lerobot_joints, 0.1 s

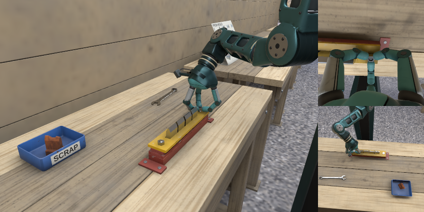R joints 61 -4 96 40 -98 83, 268 -197 48, 1 0 -100, -78 -63 0, 14, tips 0 -15 135, 13 8 135, -13 8 135. Torso joints 815. Base. Camera 301 563 389, 13 -91 -40, -99 -15 1
{"j1.pos": 61.3, "j2.pos": -3.9, "j3.pos": 95.7, "j4.pos": 39.9, "j5.pos": -97.6, "j6.pos": 83.3, "grip.pos": 9, "thumb_x.pos": 0.0, "thumb_y.pos": -15.3, "thumb_z.pos": 135.0, "index_x.pos": 13.0, "index_y.pos": 7.5, "index_z.pos": 134.6, "middle_x.pos": -13.2, "middle_y.pos": 7.6, "middle_z.pos": 134.9, "t1.pos": 814.6, "forward.pos": 0.0, "left.pos": 0.0, "turn_left.pos": 0.0}

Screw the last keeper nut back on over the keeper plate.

{"j1.pos": 61.4, "j2.pos": -7.2, "j3.pos": 99.2, "j4.pos": 40.0, "j5.pos": -87.9, "j6.pos": 95.2, "grip.pos": 8, "thumb_x.pos": 0.0, "thumb_y.pos": -14.3, "thumb_z.pos": 134.0, "index_x.pos": 11.0, "index_y.pos": 6.5, "index_z.pos": 133.6, "middle_x.pos": -11.2, "middle_y.pos": 6.6, "middle_z.pos": 133.9, "t1.pos": 814.6, "forward.pos": 0.1, "left.pos": 0.0, "turn_left.pos": 0.0}
